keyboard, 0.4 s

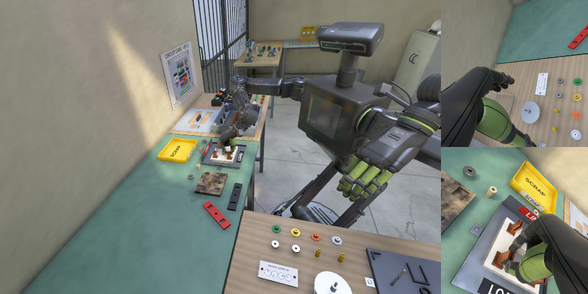R -13 626 838, 2 100 0, -96 2 28, 6, tips 16 32 125, 16 60 126, 7 45 63, -10 43 56, -22 42 51. L 298 365 345, 0 100 0, 93 0 36, 96, tips 15 12 123, 21 -106 124, 4 -106 125, -13 -107 122, -28 -104 102. Base. Camera 1537, -5 58 81, 100 8 0

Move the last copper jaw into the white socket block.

R> d1 r2 s1 i3 q2 j2 x6 thumb -1 1 -1
